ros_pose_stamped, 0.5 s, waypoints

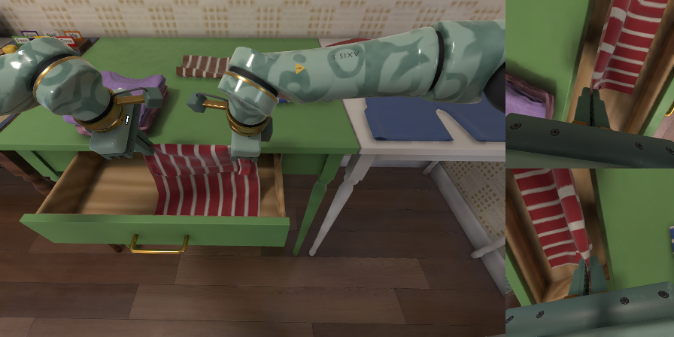R 572 23 839, 33 12 -94, 95 -1 33, 5. L 572 222 848, 33 -12 -94, -94 -2 -33, 3. Base. Head 0 50. Camera 223 0 1198, 64 0 -77, 0 -100 0
right_pose: {position: {x: 0.5722, y: 0.0234, z: 0.8388}, orientation: {x: 0.693, y: 0.699, z: 0.158, w: 0.076}}
right_gripper: {position: 0.0053}
left_pose: {position: {x: 0.5722, y: 0.2215, z: 0.8475}, orientation: {x: -0.697, y: 0.694, z: -0.162, w: 0.077}}
left_gripper: {position: 0.0026}
base: {forward: 0.0000, left: 0.0000, turn_left: 0.000}
head: {pan: 0.001, tilt: 0.873}

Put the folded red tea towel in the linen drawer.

right_pose: {position: {x: 0.6000, y: 0.0238, z: 0.7919}, orientation: {x: 0.687, y: 0.695, z: 0.185, w: 0.104}}
right_gripper: {position: 0.0041}
left_pose: {position: {x: 0.6018, y: 0.2217, z: 0.7981}, orientation: {x: -0.693, y: 0.687, z: -0.192, w: 0.103}}
left_gripper: {position: 0.0000}
base: {forward: -0.0001, left: 0.0000, turn_left: 0.000}
